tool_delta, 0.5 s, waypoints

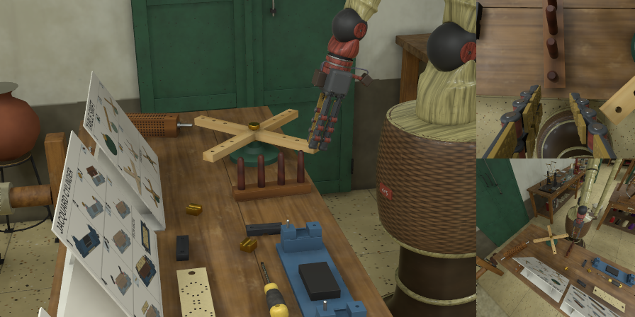R 171 622 1565, -27 96 -9, -22 3 97, 38. Base. Camera 1536, -1 39 92, 100 3 0

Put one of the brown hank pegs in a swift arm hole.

R524497570501502489500 B500500500
